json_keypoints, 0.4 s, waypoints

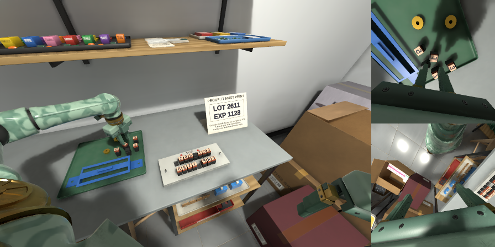R 328 -199 1057, -1 0 -100, 0 100 0, 110. L 405 491 883, 0 0 -100, 100 1 0, 26. Base. Head 26 40. Camera 158 37 1344, 69 33 -64, 43 -90 0
{"right": {"points": [329.0, -198.9, 1177.3, 328.3, -264.1, 1057.4, 328.2, -134.1, 1057.2]}, "left": {"points": [404.4, 491.6, 1003.3, 427.6, 491.6, 883.4, 381.9, 491.1, 883.3]}, "base": [0.0, 0.0, 0.000], "head": [0.449, 0.700]}

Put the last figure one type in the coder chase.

{"right": {"points": [329.1, -198.9, 1177.3, 328.4, -264.1, 1057.4, 328.3, -134.1, 1057.1]}, "left": {"points": [403.1, 507.8, 991.3, 425.8, 510.1, 871.2, 380.3, 504.8, 871.3]}, "head": [0.448, 0.700]}
